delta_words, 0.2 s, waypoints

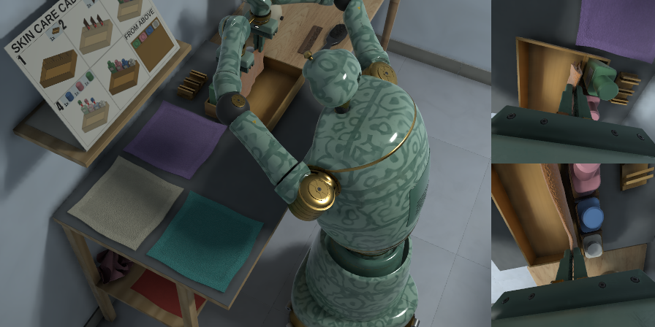R 55 1336 1518, 0 100 0, -89 0 46, 5. L -23 1333 1358, 0 100 0, -88 0 47, 6. Base. Camera 1481, 1 79 61, 100 -1 0

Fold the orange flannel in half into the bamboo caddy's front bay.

R tipaway 0 close 5 L right 0 open 1 B500500500
